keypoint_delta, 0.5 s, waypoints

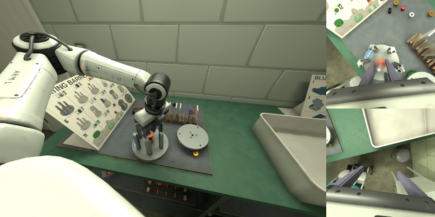R 462 200 -7, 0 100 0, 85 0 -53, 128. L -63 387 320, -19 97 18, 68 0 74, 37. Head 32 38. Camera 489, 0 62 79, 100 0 0

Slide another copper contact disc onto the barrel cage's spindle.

R500500500500500501500500500 L500511499510501513489501492
